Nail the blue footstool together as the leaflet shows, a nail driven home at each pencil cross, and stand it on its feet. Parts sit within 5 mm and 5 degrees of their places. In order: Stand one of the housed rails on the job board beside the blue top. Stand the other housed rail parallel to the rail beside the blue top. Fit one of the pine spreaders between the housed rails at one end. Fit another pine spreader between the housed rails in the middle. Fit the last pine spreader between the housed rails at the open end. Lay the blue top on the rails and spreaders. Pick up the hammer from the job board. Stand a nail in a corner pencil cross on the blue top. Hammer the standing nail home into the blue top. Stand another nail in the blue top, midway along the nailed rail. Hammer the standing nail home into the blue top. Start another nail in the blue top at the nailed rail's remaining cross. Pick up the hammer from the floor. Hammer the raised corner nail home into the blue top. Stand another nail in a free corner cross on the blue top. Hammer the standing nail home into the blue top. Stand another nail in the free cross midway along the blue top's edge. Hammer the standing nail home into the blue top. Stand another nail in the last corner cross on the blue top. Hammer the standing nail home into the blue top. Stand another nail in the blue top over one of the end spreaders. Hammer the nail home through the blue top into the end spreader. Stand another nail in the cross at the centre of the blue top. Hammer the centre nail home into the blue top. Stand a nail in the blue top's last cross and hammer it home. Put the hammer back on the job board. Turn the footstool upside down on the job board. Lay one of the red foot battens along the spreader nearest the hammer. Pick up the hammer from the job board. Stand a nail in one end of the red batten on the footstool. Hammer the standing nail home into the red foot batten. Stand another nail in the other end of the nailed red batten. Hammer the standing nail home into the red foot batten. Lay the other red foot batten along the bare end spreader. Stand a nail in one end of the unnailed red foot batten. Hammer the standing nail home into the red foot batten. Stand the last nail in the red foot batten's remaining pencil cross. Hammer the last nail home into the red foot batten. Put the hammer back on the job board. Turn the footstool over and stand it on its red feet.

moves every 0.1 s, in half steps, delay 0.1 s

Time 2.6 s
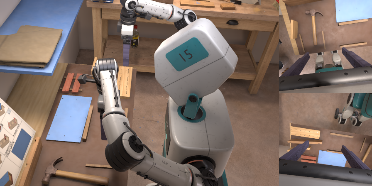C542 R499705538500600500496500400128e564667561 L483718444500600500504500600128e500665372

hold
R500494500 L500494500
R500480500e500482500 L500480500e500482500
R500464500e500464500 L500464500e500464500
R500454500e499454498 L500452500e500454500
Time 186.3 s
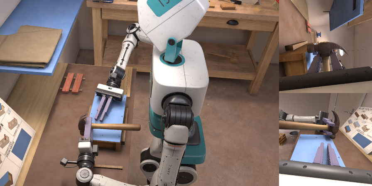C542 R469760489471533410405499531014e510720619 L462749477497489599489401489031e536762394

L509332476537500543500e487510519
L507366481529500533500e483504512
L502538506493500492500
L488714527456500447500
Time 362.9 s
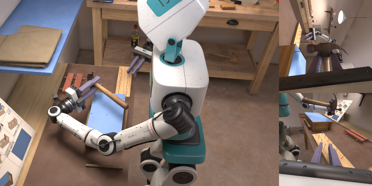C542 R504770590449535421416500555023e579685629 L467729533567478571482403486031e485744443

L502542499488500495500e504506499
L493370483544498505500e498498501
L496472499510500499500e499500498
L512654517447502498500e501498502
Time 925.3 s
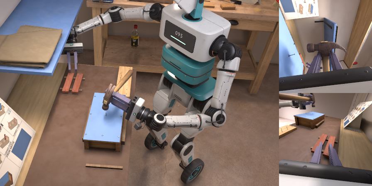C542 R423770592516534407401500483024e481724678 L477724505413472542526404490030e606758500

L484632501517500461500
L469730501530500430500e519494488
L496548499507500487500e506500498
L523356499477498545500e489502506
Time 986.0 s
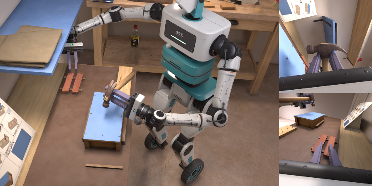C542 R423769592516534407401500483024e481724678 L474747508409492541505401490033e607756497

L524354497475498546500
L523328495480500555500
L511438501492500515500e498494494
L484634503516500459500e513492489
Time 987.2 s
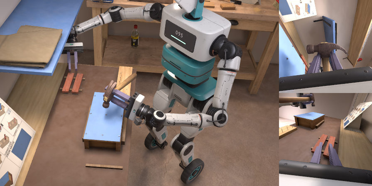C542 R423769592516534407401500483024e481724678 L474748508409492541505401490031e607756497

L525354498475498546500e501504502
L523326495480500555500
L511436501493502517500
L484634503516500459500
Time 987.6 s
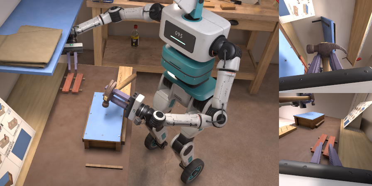C542 R423769592516534407401500483024e481724678 L476727508413477543525403499031e607756497

L470732503530500430500e505492490
L496548499507498487500e504500499
L524360497475498541500e506498498
L523366493478500524500
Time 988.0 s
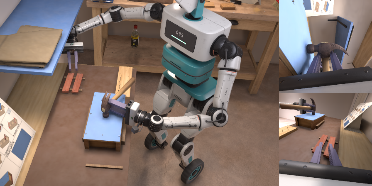C542 R424769592516534407401500483024e481724678 L475745508409490541508401493031e609757497

L516484499489500472500
L511540494498498467500
L505516494500500487500
hold
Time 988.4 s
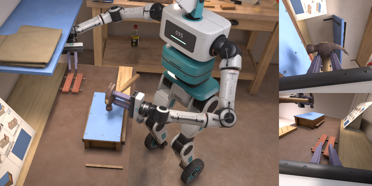C542 R423769592516534407401500483024e481724678 L477737506409500541500400500030e613746486

hold
L496452508504502532500
L495418512509502560500
L498444507508500544500
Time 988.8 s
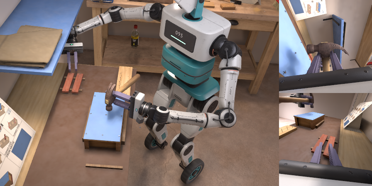C542 R424769592516534407401500483024e481724678 L477731508411485543516401498030e608756496

L496502501507498508500
L481642500520500458500e515498493
L471732503530500430500e512490484
L496550499504500486500e506500498
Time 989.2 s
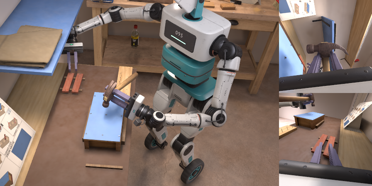C542 R424769592516534407401500483024e481724678 L474747508409488540507401486031e608758499

L523356499477498545500e496506508
L522328495480500555500
L509438503492500515500
L484634503516500459500
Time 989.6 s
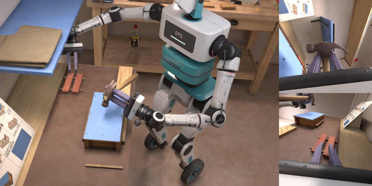C542 R423769592516534407401500483024e481724678 L477727508413474542527404496030e607758499

L471732501530500430500e509492489
L496548499507500487500e504500499
L524354497477498547500e496506508
L523328493480500555500
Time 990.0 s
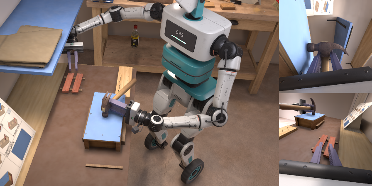C542 R424769592516534407401500483024e481724678 L475744509410486541510401489030e608759500

L511438501493500517500
L484632503517500461500
L470730503530500430500e508492487
L494548500507500487500e505498496
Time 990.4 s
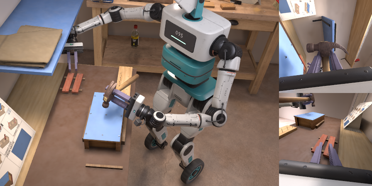C542 R423769592516534407401500483024e481724678 L474747509409489541506401487031e607758499

L522356495477498545500e497502505
L523328493479500553500
L511436501493500517500
L484632503517500461500
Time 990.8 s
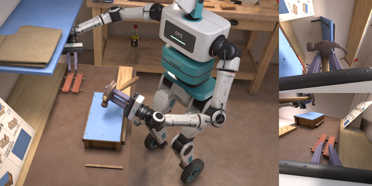C542 R423769592516534407401500483024e481724678 L477727508413474542526404496030e607758499

L470730503530500430500e508492487
L496548499506498486500e505498496
L523354495477496545500e497502505
L527324498480500555500
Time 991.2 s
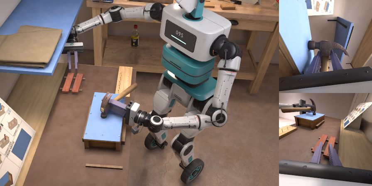C542 R423770592516534407401500483024e481724678 L474744509410486540511401489030e608759500

L511438501493500517500
L482634502516502459500
L469730501530500430500e508490485
L496546499507498487500e505500496
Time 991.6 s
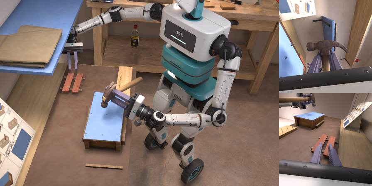C542 R423769592516534407401500483024e481724678 L474747509409489541506401487030e607758499

L526356496475498541500e503500497
L526364490475502521500e519464454
L517484493480500469500e535414405
L510540491491498465500
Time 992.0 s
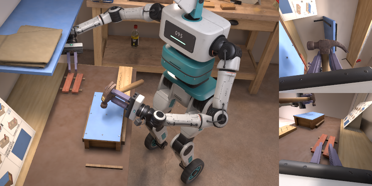C542 R423769592516534407401500483024e481724678 L477733508410489542511401498029e612749489

L504516492
L501498502499500498500
hold
hold
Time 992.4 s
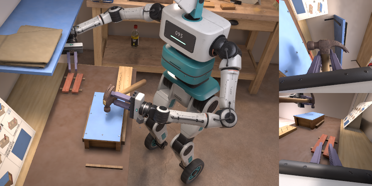C542 R423769592516534407401500483024e481724678 L477737507409500541500400500029e613746486

hold
hold
L521470500456500520500
L539444498412500540500
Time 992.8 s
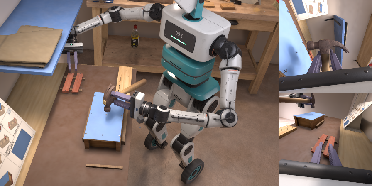C542 R423770592516534407401500483024e481724678 L479735507409500541506401513029e615746486

L539442498395500546500
L529458499397500545500e518496498
L521468500399500547500e513502502
L518472498405500545500
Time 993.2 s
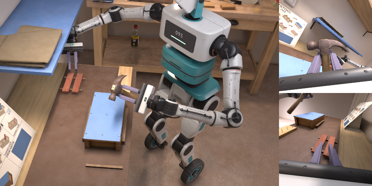C542 R423769592516534407401500483024e481724678 L486725506409500541535446577029e620745485

L513482500440500528500
L504490501480500509511
L500498500
hold
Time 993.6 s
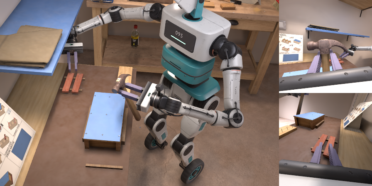C542 R423769592516534407401500483024e481724678 L488723506409500541540473588039e620746486

hold
L500496500500500500460
L500498500500500500460
L500498500500500500460
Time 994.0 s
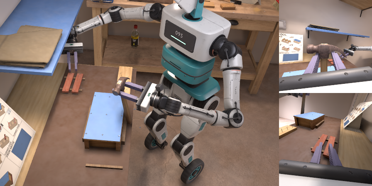C542 R423769592516534407401500483024e481724678 L488723506409501541540473588040e620746485

L501496502501500502460
hold
L500498500
L500500500507500496500
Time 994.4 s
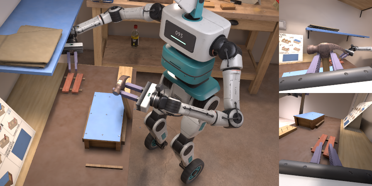C542 R423769592516534407401500483024e481724678 L488723506409500541540473588032e620746486

L492510501544500480500
L484520501581500464500
L480528502599500456500
L475530502603500453500e487490492
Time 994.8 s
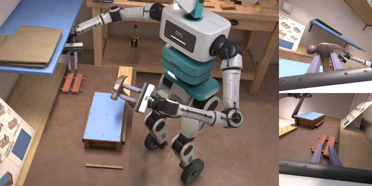C542 R423769592516534407401500483024e481724678 L484727506409500541528425560032e619746486

L467544502603500453500e478494497
L461552502594500458500e470504505
L473536502559500473500e479506507
hold
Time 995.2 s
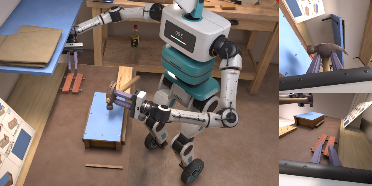C542 R423770592516534407401500483024e481724678 L477737507409500542501400501032e613746486

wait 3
L501498502
hold
L501500502
L501500502
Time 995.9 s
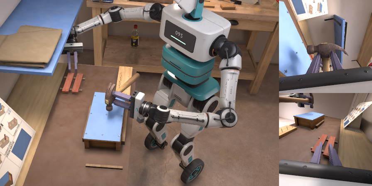C542 R423769592516534407401500483024e481724678 L478737507409500541500400501032e613746486

hold
hold
L497456505506502532500
L497422505510504558500
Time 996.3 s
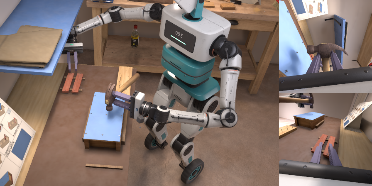C542 R423769592516534407401500483024e481724678 L478736507409498542503400501032e612750490

L501446502508502544500
L497502499507498510500
L480642502520498458500e513498496
L471732503530500428500e510488484
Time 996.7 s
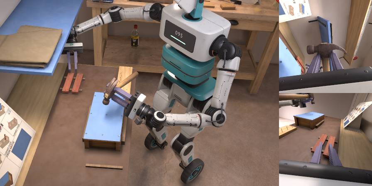C542 R423769592516534407401500483024e481724678 L476732507412477541522403493032e608758498

L496550499506500486500e504500499
L524358497477498545500e498506507
L524330497479500553500e488508510
L511438503493502517500e493496498
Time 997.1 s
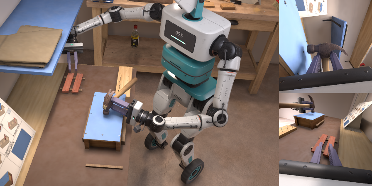C542 R423770591516534407401500483024e481724678 L476731507412475541524403494032e607758499

L482634504517500461500e511498494
L469732501530500430500e507492489
L496548499507500487500e503502501
L524358497477498545500e498506507
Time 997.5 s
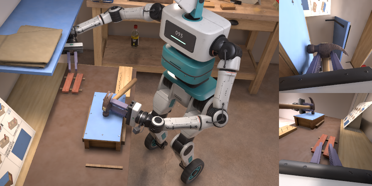C542 R424769592516534407401500483024e481724678 L473748508409490541504401484032e608757498

L523330495479498553500
L511436501493500517500
L482634504518500459500
L469730501530500430500e510490486
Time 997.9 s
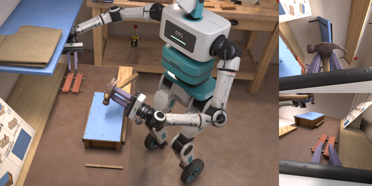C542 R424769592516534407401500483024e481724678 L477732508412477542522403494031e608758499

L496548499507500487500e505498496
L526358496477498545500e498506507
L523330495479500553500e489508512
L509436503493500517500e494496500
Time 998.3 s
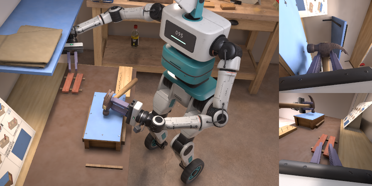C542 R423770591516534407401500483024e481724678 L476731507412476541524403494031e607758499

L484632503517500461500e511498496
L469730501530500430500e507494489
L496546499507500487500e502502499
L525364498475498541500e503502501
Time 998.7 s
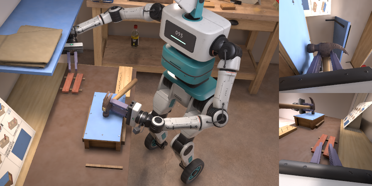C542 R424769592516534407401500483024e481724678 L473749508409491540503401484031e609757498

L522368495476500522500e517468461
L515480500481500468500e532414408
L509538495493498464500e528434435
L502516493
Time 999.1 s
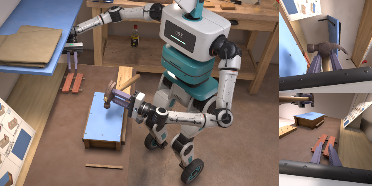C542 R424769592516534407401500483024e481724678 L478736507409498541502400500030e613746486

hold
hold
hold
hold
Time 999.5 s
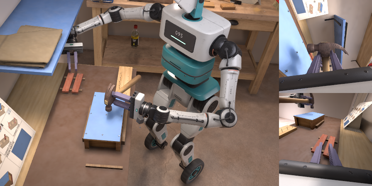C542 R423769592516534407401500483024e481724678 L477737507409499541500400499030e613746486

L502496499
L501494497
hold
hold
hold
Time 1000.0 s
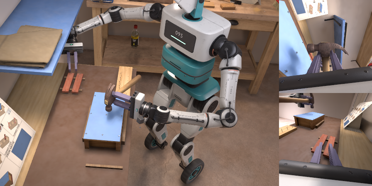C542 R423769592516534407401500483024e481724678 L478737506409499541500400499030e613746486

L523492505500504500500
L547484510500508500500
L569476514500512500500
L586472519500516500500
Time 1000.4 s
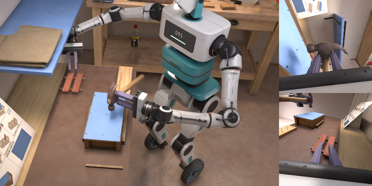C542 R423769592516534407401500483024e481724678 L484735508411500545500400499030e621745485

L595470520500518500500
L597470522500518500500
L595470522498518501500e570472495
L591470522498518501500e564468496
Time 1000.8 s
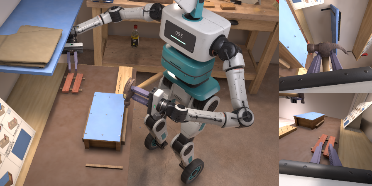C542 R423769592516534407401500483024e481724678 L505729512417500555500400500030e637740483

L574474516500516500500e552474500
L556482512500512500500e538482501
L532490507e519490500
Le507498502
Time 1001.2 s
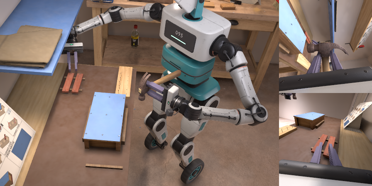C542 R424770592516534407401500483024e481724678 L519725515423501563499400501031e645736483

L501496502
hold
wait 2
L500500500
hold
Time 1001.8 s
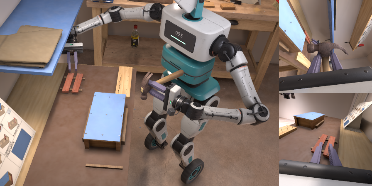C542 R423769592516534407401500483024e481724678 L520724515423501563500400501031e645736484

hold
hold
B500500499
B500500495
B500500489
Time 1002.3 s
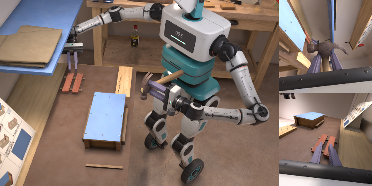C542 R423769592516534407401500483024e481724679 L520725515423501564500400501031e645736483

B500500483
B500500478
R501500502 B500500472
B500500467
